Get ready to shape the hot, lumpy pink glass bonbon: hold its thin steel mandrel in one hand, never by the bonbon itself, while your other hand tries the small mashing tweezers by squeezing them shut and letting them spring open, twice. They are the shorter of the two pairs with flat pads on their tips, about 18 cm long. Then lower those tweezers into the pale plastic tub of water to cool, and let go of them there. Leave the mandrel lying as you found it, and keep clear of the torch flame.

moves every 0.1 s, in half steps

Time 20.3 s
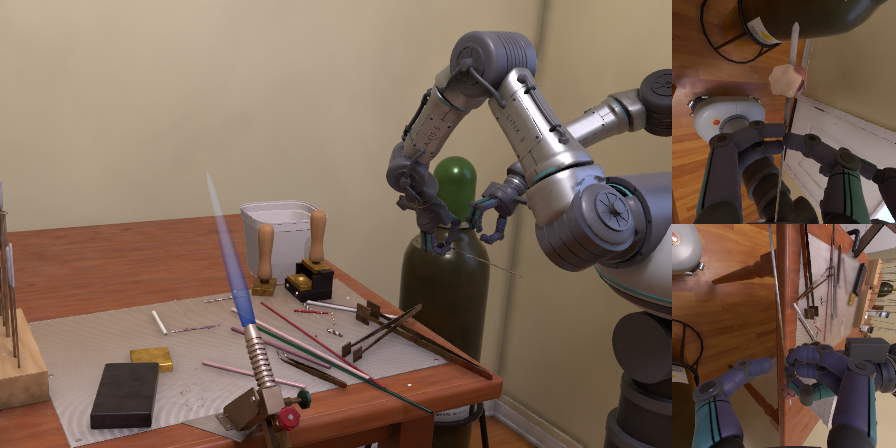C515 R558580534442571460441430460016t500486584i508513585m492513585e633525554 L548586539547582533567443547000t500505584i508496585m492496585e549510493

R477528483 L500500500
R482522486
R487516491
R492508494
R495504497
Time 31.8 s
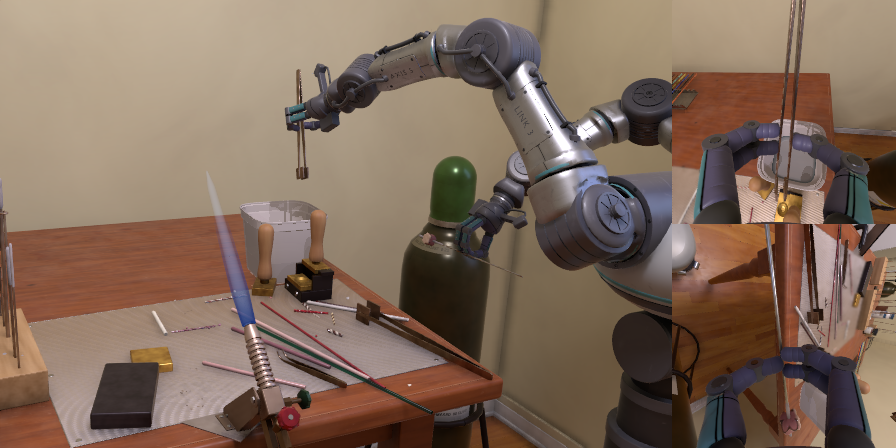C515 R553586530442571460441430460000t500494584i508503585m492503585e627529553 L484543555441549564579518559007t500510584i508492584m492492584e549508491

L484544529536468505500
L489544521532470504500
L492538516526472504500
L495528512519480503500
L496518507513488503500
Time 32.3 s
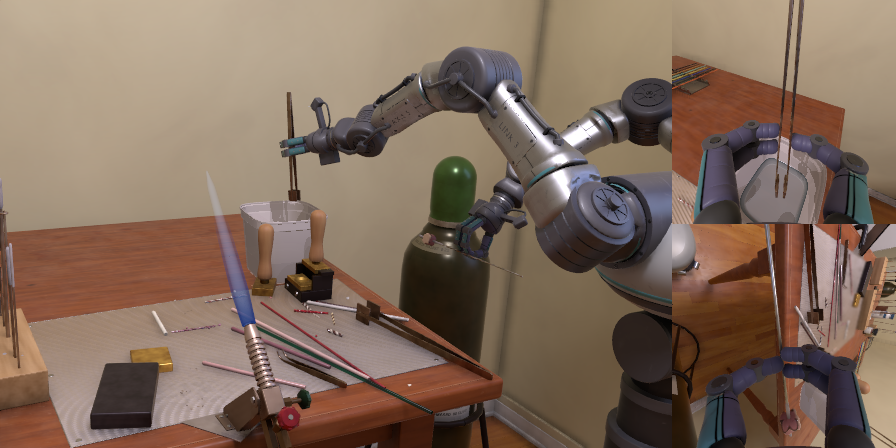C515 R553586531442571460441430460000t500494584i508503585m492503585e627529553 L481553561423530557560501580006t500510583i508492584m492492585e546516498

hold
L500500502
L500500500500500500500
hold
Lt500496498i500504499m500504498
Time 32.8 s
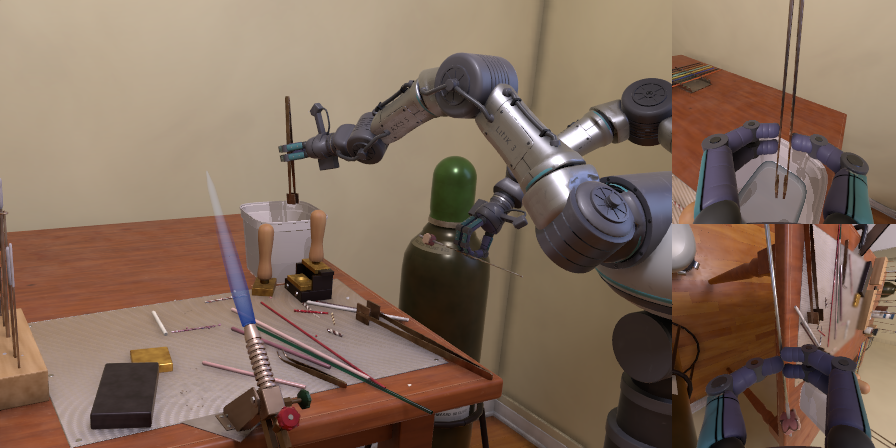C515 R553586530442571460441430460000t500494584i508503585m492503585e627529553 L481554562422528556558499581006t500510583i508492584m492492585e545517499

L502498500t500494497i500506498m500506497
Lt500492496i500507497m500507496
Lt500493496
Lt500493496i500506497m500507496
hold
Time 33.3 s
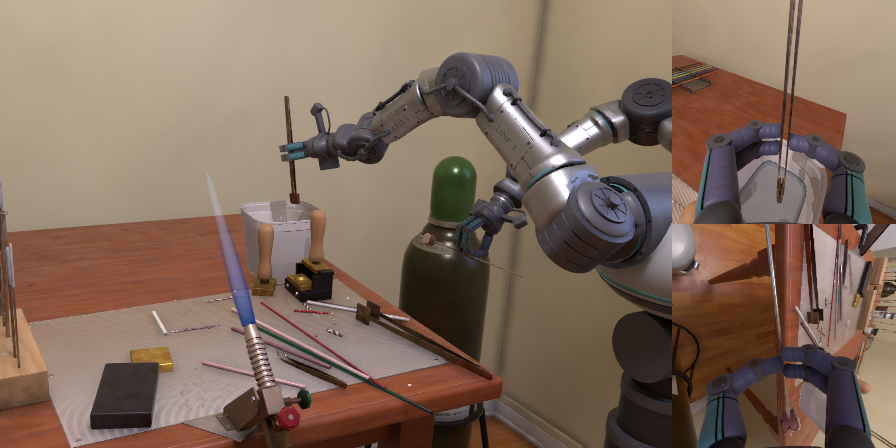C515 R553586530442571460441430460000t500494584i508503585m492503585e627529553 L481554562422528556558499581002t500507582i508494584m492494584e545517499

hold
Lt500496498i500503498m500503498
Lt500500499i500500499m500500499
Lt500501500i500499500m500499500
hold
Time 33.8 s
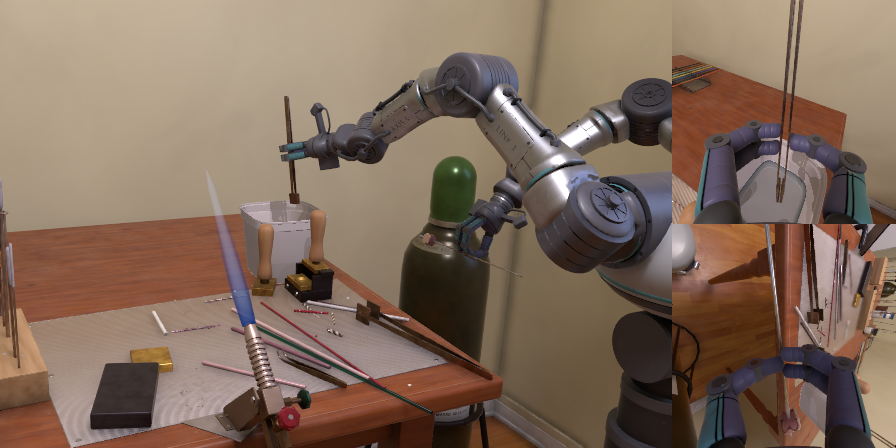C515 R553586530442571460441430460000t500494584i508503585m492503585e627529553 L481554562422528556558499581005t500509583i508493584m492493584e545517499

Lt500501500i500499500m500499500
hold
Lt500500499i500499499m500499499
hold
hold
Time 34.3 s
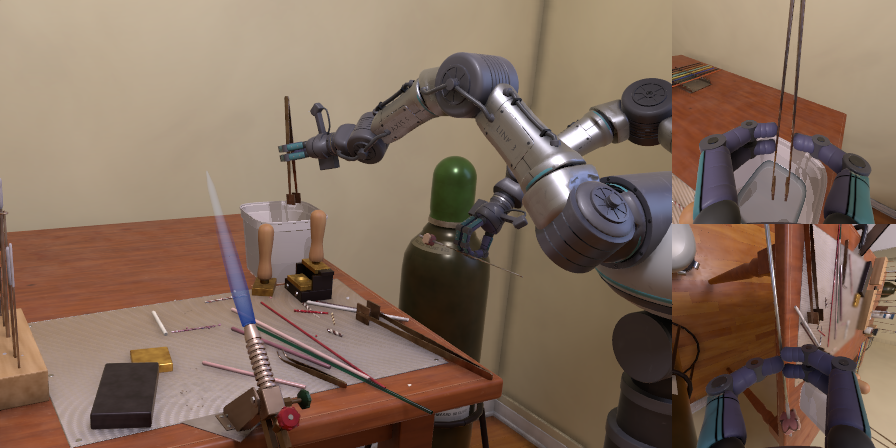C515 R553586530442571460441430460000t500494584i508503585m492503585e627529553 L481554562422528556558499581010t500511583i508490585m492490585e545517499

Li500501499m500501499
Lt500499499m500502499
hold
Lt500499499i500502499m500503499
Lt500497499m500502499
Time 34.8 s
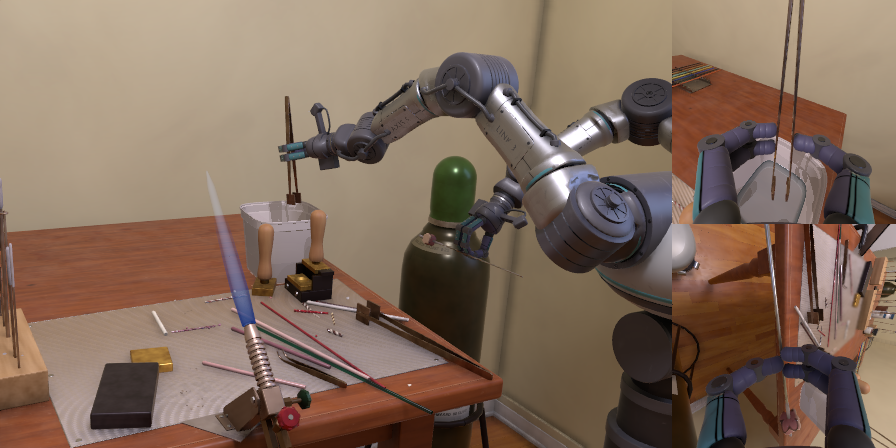C515 R553586530442571460441430460000t500494584i508503585m492503585e627529553 L481554562422528556558499581010t500511583i508490584m492490584e545517499

Lt500494498i500505498m500504498
Lt500491496i500507497m500506497
Li500506497
Li500506497m500506497
Lt500495498m500506498
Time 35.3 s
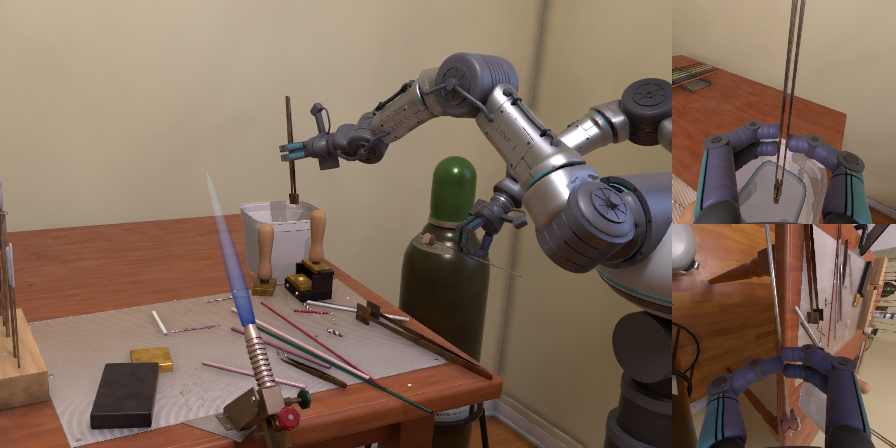C515 R553586530442571460441430460000t500494584i508503585m492503585e627529553 L481554562422528556558499581002t500507581i508493583m492493583e545517499

Li500506498
hold
Lt500494497m500506497
Lt500493497i500507497
hold
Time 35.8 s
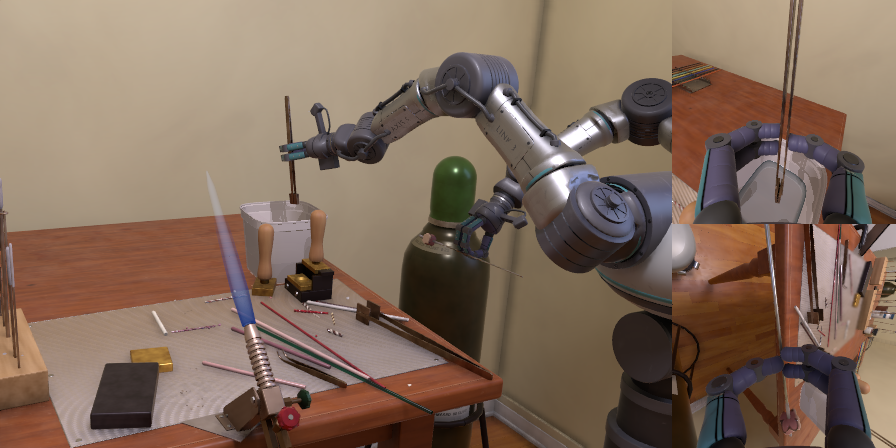C515 R553586530442571460441430460000t500494584i508503585m492503585e627529553 L481554562422528556558499581002t500506582i508494584m492493584e545517499

Lt500497498i500504498m500503498
Lt500500499i500500499m500501500
Lt500501500m500499500
Li500499500
Lt500501499i500499499m500499499
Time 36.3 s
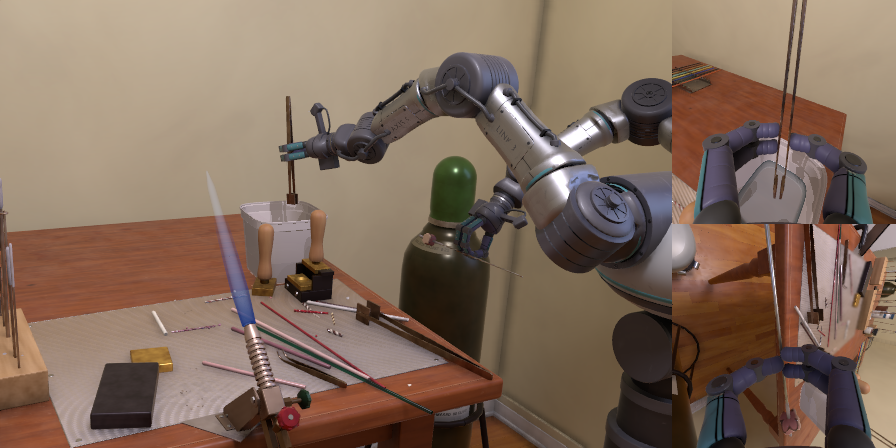C515 R553586530442571460441430460000t500494584i508503585m492503585e627529553 L481554562422528556558499581006t500509583i508492585m492491585e545517499

hold
Lt500501499i500499499m500500499
Lt500500499i500500499m500500499
Lt500499499
hold
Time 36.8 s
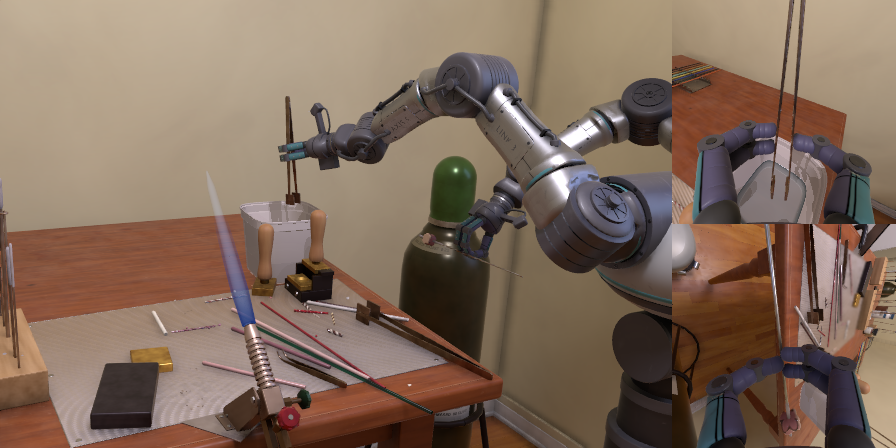C515 R553586530442571460441430460000t500494584i508503585m492503585e627529553 L481554562422528556558499581010t500511583i508490584m492489584e545517499

Lt500498499
Lm500502499
Lt500498499i500502500
Lt500498499
L500504500500500498500m500503499
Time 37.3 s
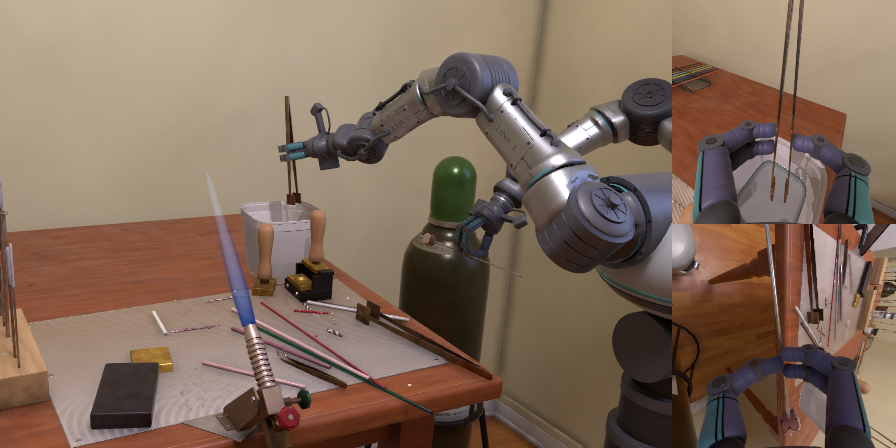C515 R553586530442571460441430460000t500494584i508503585m492503585e627529553 L481554562422528556558499581010t500511582i508490584m492489584e545517499

L499512502497500495500t500498499i500502499
L497526503493500489500
L495540503487500482500t500497499
L493552504484498477500i500502499m500502499
L495552505486500477500
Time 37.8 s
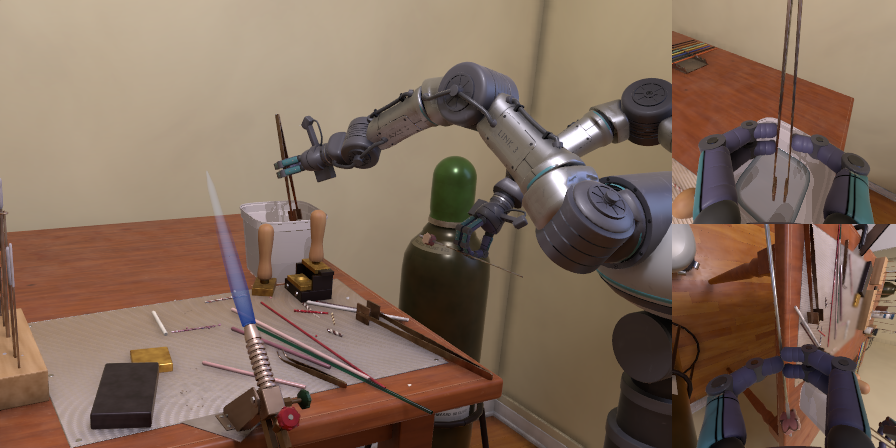C515 R553586530442571460441430460000t500494584i508503585m492503585e627529553 L479564562426543552557499582008t500510582i508491584m492490584e549523505

L499546511488502478500
L499548511488500476500
L496552507486500475500
L493552506484500477500
L495548503487498481500
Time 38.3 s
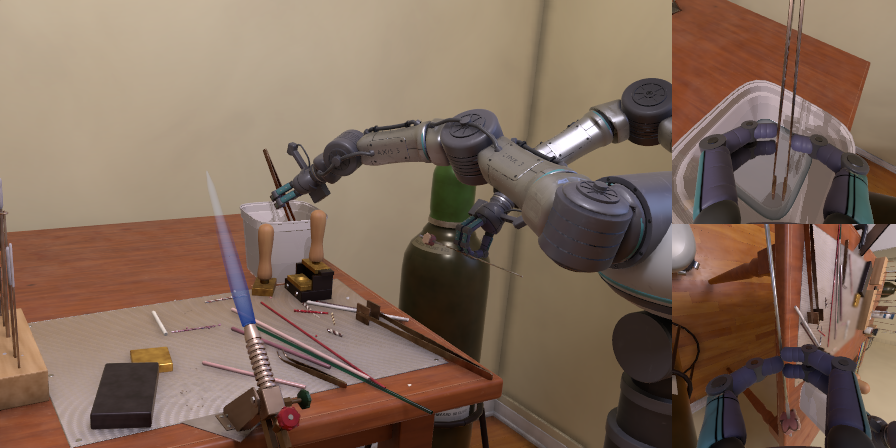C515 R553586530442571460441430460000t500494584i508503585m492503585e627529553 L479578565438564546558497581008t500509582i508491584m492490584e549541513

L496540501490498486500
L498528500494500491500
L500520500
L500514500
L500508500
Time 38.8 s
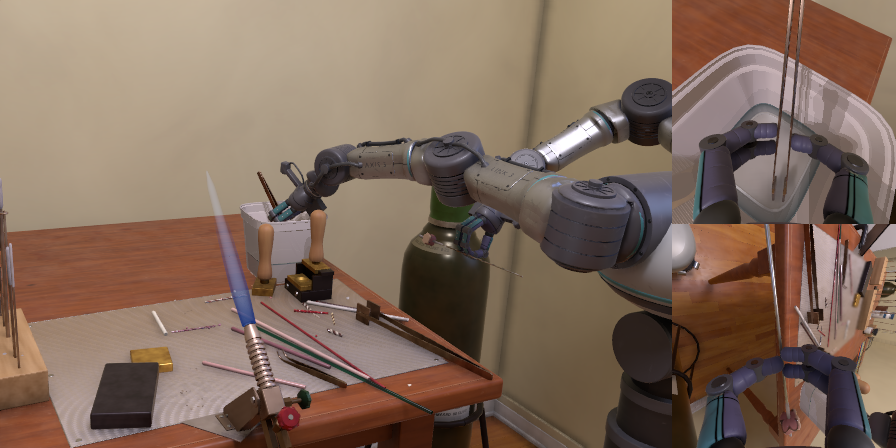C515 R553586530442571460441430460000t500494584i508503585m492503585e627529553 L478586565443571542557497582008t500509582i508491584m492490584e544548511

L500504500
hold
Lt500499499
hold
hold
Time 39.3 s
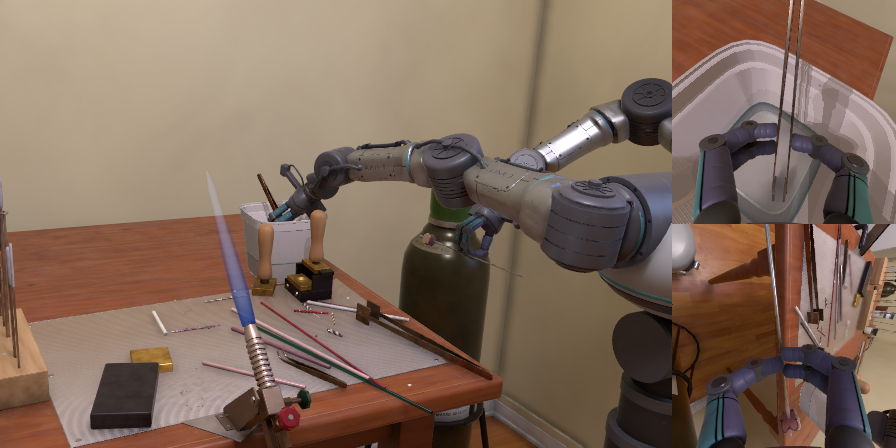C515 R553586530442571460441430460000t500494584i508503585m492503585e627529553 L478587565443570542557497582008t500510582i508491584m492490584e544548511

hold
hold
L501498498
hold
hold
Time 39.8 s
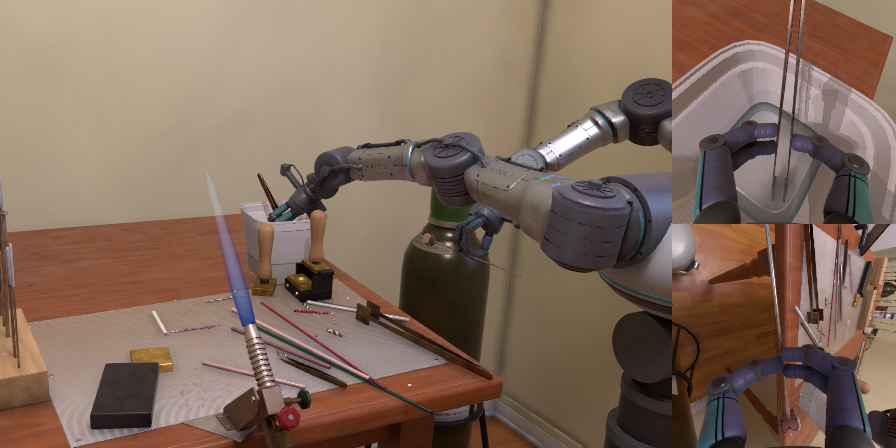C515 R553586530442571460441430460000t500494584i508503585m492503585e627529553 L478586565443570542557497582008t500510582i508491584m492490584e545548511

L500498500
hold
hold
Lt500499499i500500499m500501499
Lt500504500i500495499m500497499
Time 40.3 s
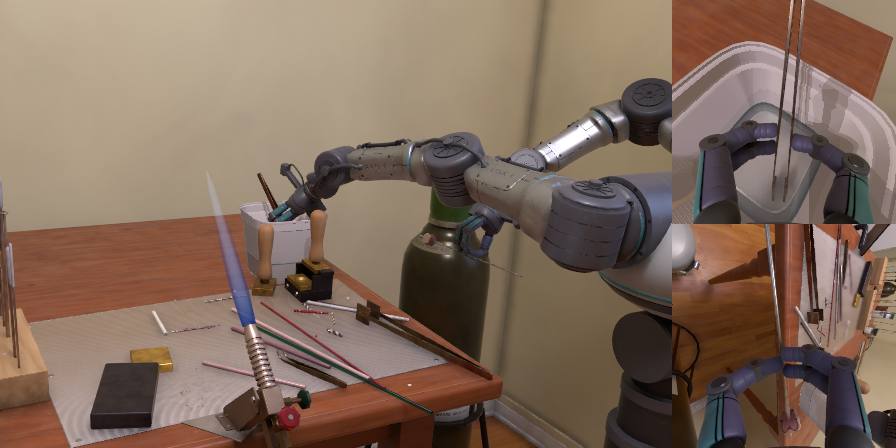C515 R553586530442571460441430460000t500494584i508503585m492503585e627529553 L478586565443570542557497582008t500510582i508491584m492490584e545548511

Lt500507501i500493500m500494500
Lt500507501i500492500m500494500
Lt500505501i500495501m500495500
Lt500502501i500498501m500498501
Lt500500501i500500501
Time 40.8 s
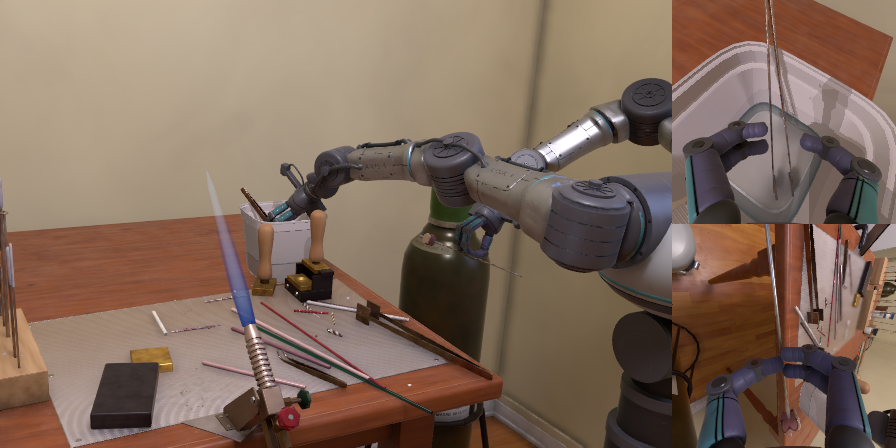C515 R553586530442571460441430460000t500494584i508503585m492503585e627529553 L478586565443570542557497582023t500518583i508483584m492484584e545548511

hold
hold
L500494500
L500488500
L500478500
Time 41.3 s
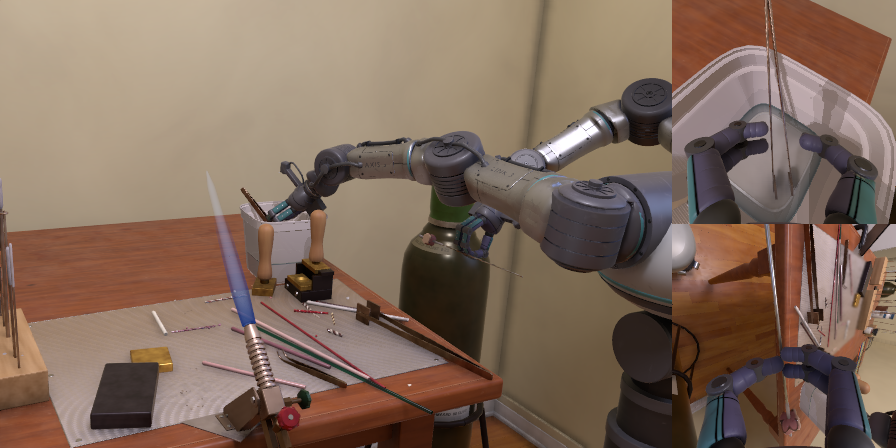C515 R553586530442571460441430460000t500494584i508503585m492503585e627529553 L478585565443570542557497582022t500517584i508483585m492484585e544547511

L502468500
L505458497
L509452494
L514442488
L520434483
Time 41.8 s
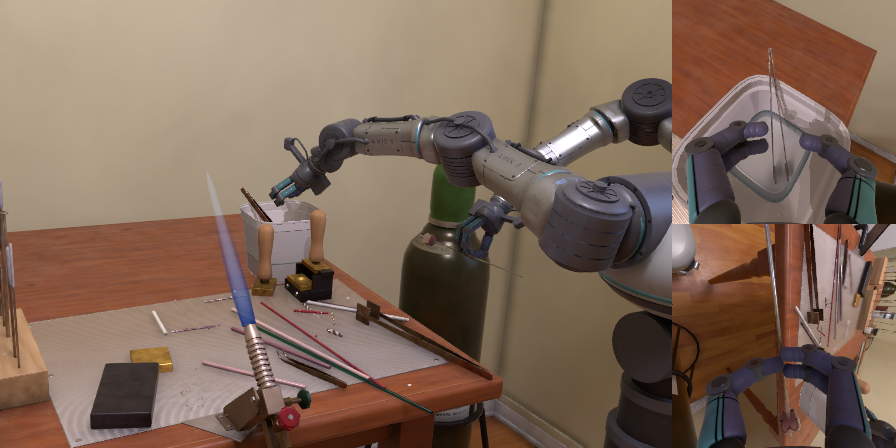C515 R553586530442571460441430460000t500494584i508503585m492503585e627529553 L480573564443570543557497582022t500517584i508483585m492484585e548539512

L530428478
L537426474
L546438468497502495500
L555454464491504488500
L569478460482506478500e542448477
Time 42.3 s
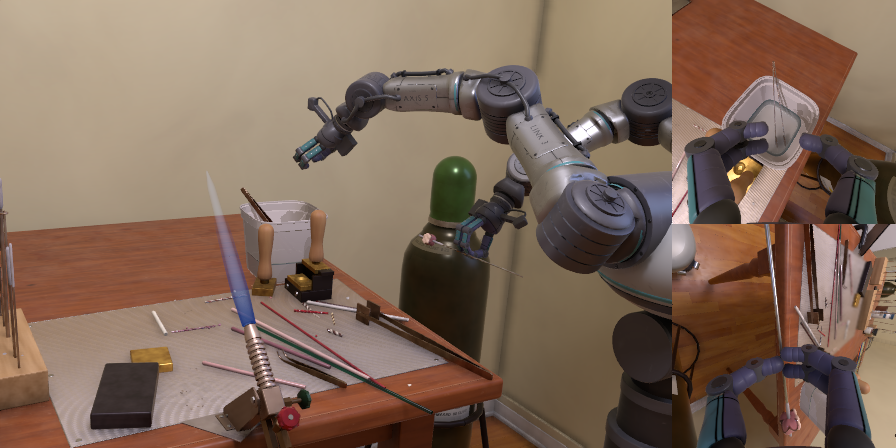C515 R553586530442571460441430460000t500494584i508503585m492503585e627529553 L491556556447574541558497581022t500517584i508483585m492484585e561523510

L584502457472510468500e532448472
L594520454463514458500e518456471
L598530453458516453500e503464470
L596534454461518450500e488466468
L594534454471520447500e479468464
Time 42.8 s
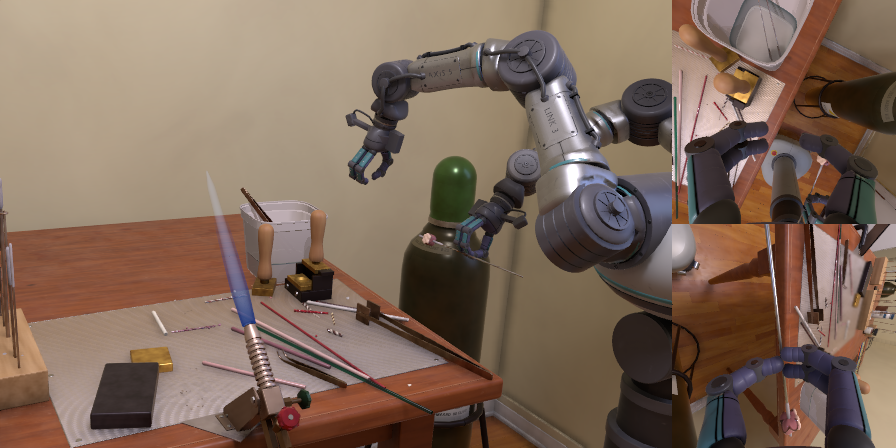C515 R553586530442571460441430460000t500494584i508503585m492503585e627529553 L517562544485597517568497573022t500517584i508483585m492484585e565511501

L588532456493524446500e474464455
L583530459515524445500
L569528469530522447500
L552528479534518453500
L539532492526512465500
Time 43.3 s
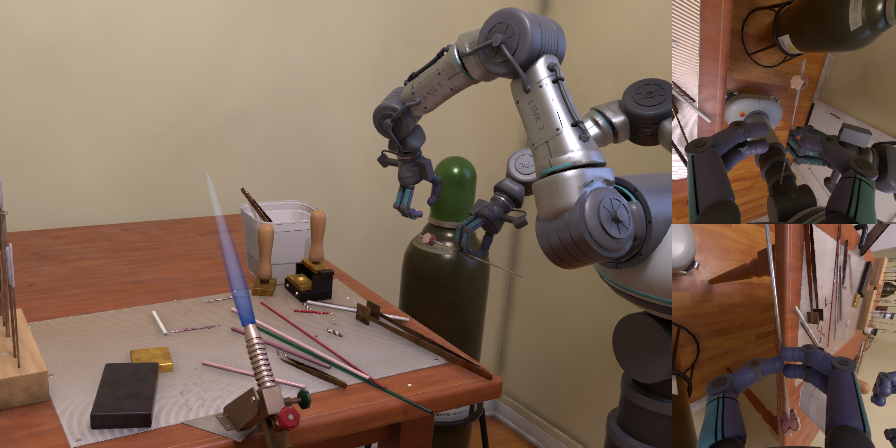C515 R553586530442571460441430460000t500494584i508503585m492503585e627529553 L538571535537589527571454554022t500517584i508483585m492484585e554503488

L532538504519508477500
L528544514509504487500
L525544517
L522538515
L517530510
